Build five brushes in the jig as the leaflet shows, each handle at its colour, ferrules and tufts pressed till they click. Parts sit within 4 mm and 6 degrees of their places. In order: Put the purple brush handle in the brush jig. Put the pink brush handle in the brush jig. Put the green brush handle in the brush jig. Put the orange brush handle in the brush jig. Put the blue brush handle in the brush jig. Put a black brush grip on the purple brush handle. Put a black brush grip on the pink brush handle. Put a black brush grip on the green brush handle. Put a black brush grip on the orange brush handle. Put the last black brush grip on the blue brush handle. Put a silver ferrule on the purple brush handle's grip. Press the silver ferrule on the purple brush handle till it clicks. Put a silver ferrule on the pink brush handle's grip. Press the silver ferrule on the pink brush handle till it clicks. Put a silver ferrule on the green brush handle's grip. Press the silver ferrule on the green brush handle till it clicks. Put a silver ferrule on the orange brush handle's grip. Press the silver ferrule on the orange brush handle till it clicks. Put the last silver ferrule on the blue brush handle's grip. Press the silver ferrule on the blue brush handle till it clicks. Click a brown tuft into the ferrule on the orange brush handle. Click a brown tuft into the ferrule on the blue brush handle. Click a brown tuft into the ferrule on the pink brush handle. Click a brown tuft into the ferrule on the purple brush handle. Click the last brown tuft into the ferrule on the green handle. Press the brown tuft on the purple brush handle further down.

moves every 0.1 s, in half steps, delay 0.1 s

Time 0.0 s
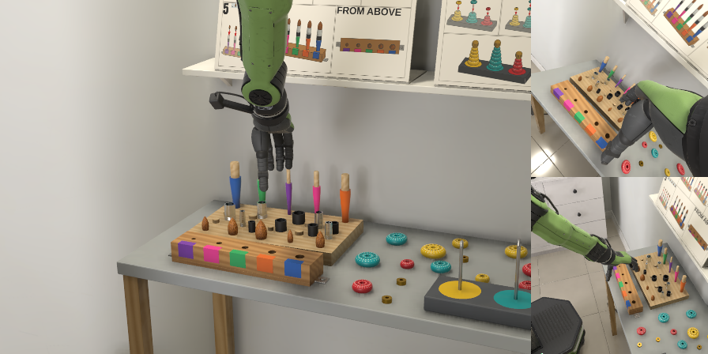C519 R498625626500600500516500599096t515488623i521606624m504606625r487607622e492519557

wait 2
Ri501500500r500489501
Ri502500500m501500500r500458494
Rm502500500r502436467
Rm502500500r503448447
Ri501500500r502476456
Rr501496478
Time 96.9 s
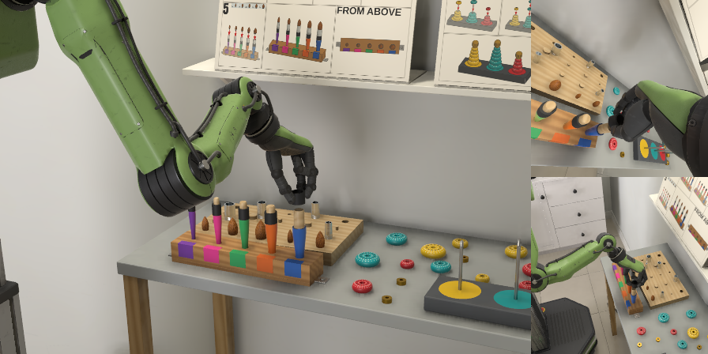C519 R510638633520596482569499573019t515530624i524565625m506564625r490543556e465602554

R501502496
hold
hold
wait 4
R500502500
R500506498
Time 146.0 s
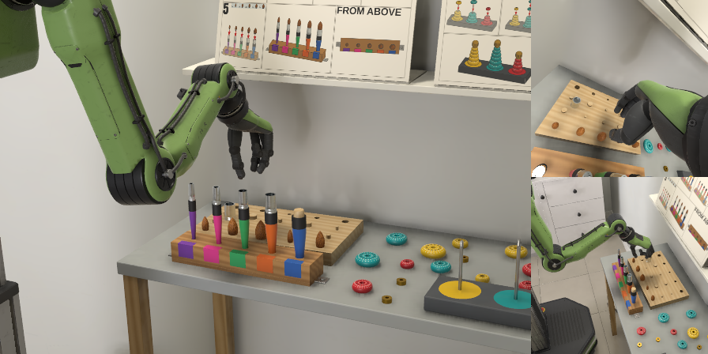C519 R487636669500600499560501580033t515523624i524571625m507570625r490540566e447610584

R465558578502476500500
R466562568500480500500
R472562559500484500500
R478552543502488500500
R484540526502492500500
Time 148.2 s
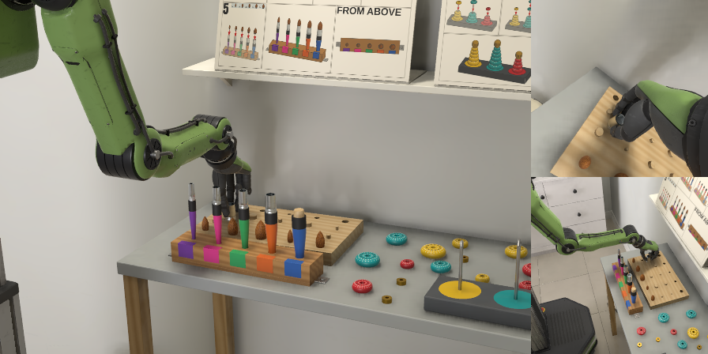C519 R475665693500600500539500592019t515529624i524562626m507562626r490540566e440606604

Rt501514496i499494497m499495497r500500497
R500498500t501518495i499492498m499495497
R500486500t501516495i499493498m499494497r500500497
R500470500t501516495i498491497m500493497r500500497
R505448497500500500500m500492497
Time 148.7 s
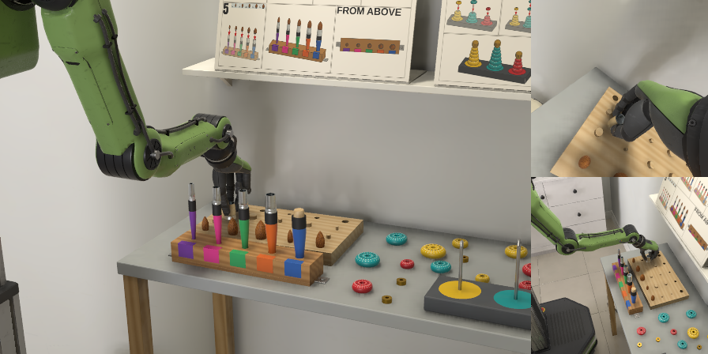C519 R476664693500600500539500592016t515531624i524562626m506561625r490540564e440606603

R513428492500504500500t502516495r500500497
R527418477500510500500t502518495i499490497m500491497r500501497
R541420463500516500500t502520494i499489497m500490496
R551428450500522500500t502521492i498488496r500501497
R555438439500528500500
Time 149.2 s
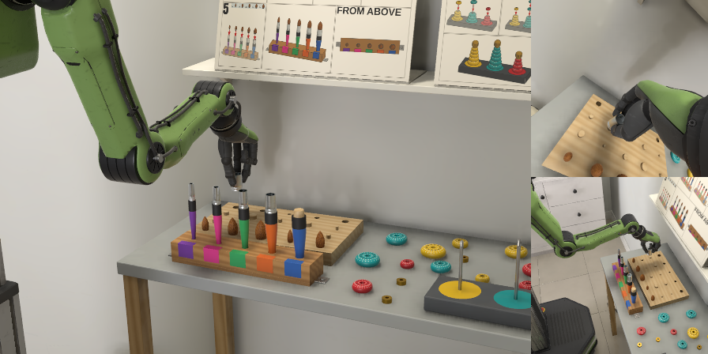C519 R481645688500600500545500589015t515531624i524561625m506561625r490541559e442607600

R556450431500532502500r500501498
R555460425498532500500t502521493
R554472418498534500500
R550480418500536500500
R546488417500536500500
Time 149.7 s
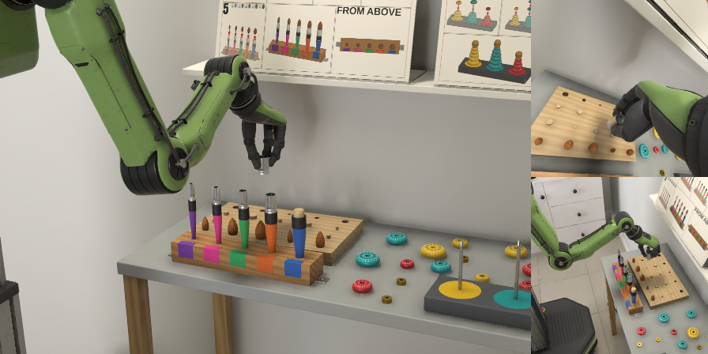C519 R496632669500600500569500572015t515531624i524561625m507561625r490542557e454607586

R540496417498534500500
R535502418498534500500
R531506417498534500500
R527512419498534500500
R524516427500530500500
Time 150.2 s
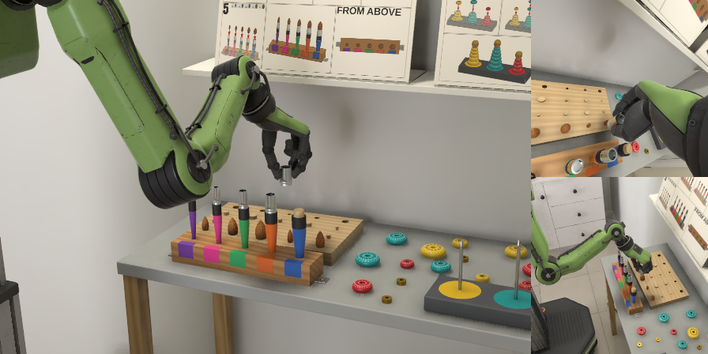C519 R506631646500600500589500545015t515531624i524561625m507561625r490542556e464605567

R516516444500524500500
R510514459498516500500
R505510476498508500500
R503506490
R501502496
